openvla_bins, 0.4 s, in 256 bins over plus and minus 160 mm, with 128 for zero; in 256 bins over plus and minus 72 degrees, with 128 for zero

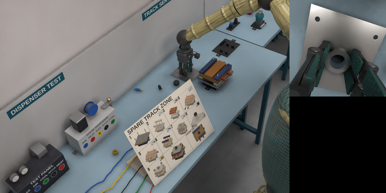R 237 -150 2122, 11 71 70, -65 58 -49, 35. Base. Camera 1440, -11 -70 -70

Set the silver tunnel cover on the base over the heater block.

124 87 86 128 127 127 58 128 128 128
